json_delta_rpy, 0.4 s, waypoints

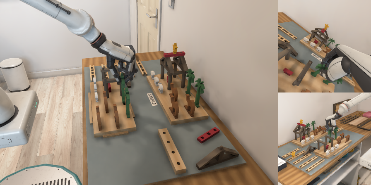R 583 49 166, 3 0 -100, 100 1 3, 7, tips 21 52 176, 34 80 178, 9 79 178, -14 61 79, -31 59 72. Base. Camera 472 -778 630, 18 82 -54, 97 -22 -1

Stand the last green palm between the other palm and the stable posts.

{"arm": {"position": {"x": 1.9, "y": -0.4, "z": -2.0}, "rotation": {"roll": -1.2, "pitch": -0.5, "yaw": 1.2}, "grip": 0.00, "thumb": {"thumb_x": 1.2, "thumb_y": 15.1, "thumb_z": -4.3}, "index": {"index_x": -1.5, "index_y": -7.8, "index_z": -2.8}, "middle": {"middle_x": -0.9, "middle_y": -7.5, "middle_z": -3.4}, "ring": {"ring_x": -0.2, "ring_y": 0.4, "ring_z": -0.3}, "little": {"little_x": 0.9, "little_y": -0.9, "little_z": 0.6}}, "base": {"forward": 0.2, "left": 0.1, "turn_left": 0.0}}
